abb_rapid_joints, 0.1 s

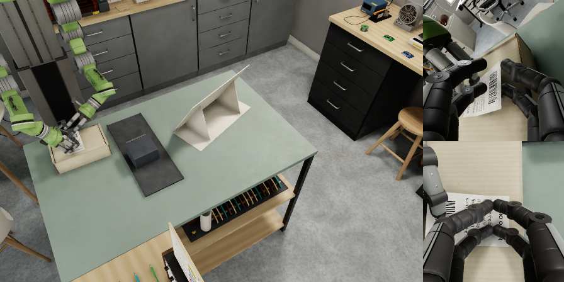R joints -6 13 59 30 72 -119 53, 595 -8 958, 1 52 -85, 100 -1 1, 0, tips 19 -6 146, 18 7 146, -18 5 145, -18 -7 145. L joints 4 -27 59 69 94 -95 -2, 507 1 974, 31 -87 -37, -74 3 -68, 16, tips 18 16 147, 18 -16 147, -18 -16 147, -18 17 147. Torso joints 735. Base. Camera 1736 39 2075, -57 34 -75, 50 86 1
T_ROB_R: MoveAbsJ [-6.4,13.2,59.4,30.0,72.3,-119.5,52.6], vmax, fine, tool0;
T_ROB_R: g_MoveTo 0.0;
T_ROB_R: Set_thumb [18.5,-6.4,145.7];
T_ROB_R: Set_index [18.4,6.6,146.4];
T_ROB_R: Set_middle [-18.4,5.5,144.8];
T_ROB_R: Set_ring [-18.4,-7.4,145.0];
T_ROB_L: MoveAbsJ [3.7,-27.4,59.2,68.8,93.9,-95.5,-2.0], vmax, fine, tool0;
T_ROB_L: g_MoveTo 16.0;
T_ROB_L: Set_thumb [18.2,16.0,146.9];
T_ROB_L: Set_index [18.4,-16.0,146.5];
T_ROB_L: Set_middle [-18.4,-16.0,146.8];
T_ROB_L: Set_ring [-18.4,16.5,146.6];
Set_torso [735.4];
Set_base [0.0,0.0,0.0];

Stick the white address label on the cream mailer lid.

T_ROB_R: MoveAbsJ [-6.3,13.2,58.8,29.9,72.2,-119.1,52.1], vmax, fine, tool0;
T_ROB_R: Set_thumb [18.5,-4.0,144.2];
T_ROB_R: Set_index [18.4,2.7,144.7];
T_ROB_R: Set_middle [-18.4,3.3,144.2];
T_ROB_R: Set_ring [-18.4,-3.3,144.1];
T_ROB_L: MoveAbsJ [3.7,-28.2,59.4,69.5,93.9,-95.5,-1.9], vmax, fine, tool0;
T_ROB_L: g_MoveTo 17.0;
T_ROB_L: Set_thumb [18.2,16.1,146.9];
T_ROB_L: Set_index [18.4,-15.9,146.5];
T_ROB_L: Set_middle [-18.4,-15.9,146.8];
T_ROB_L: Set_ring [-18.4,20.9,147.3];
Set_base [-0.2,0.2,0.0];
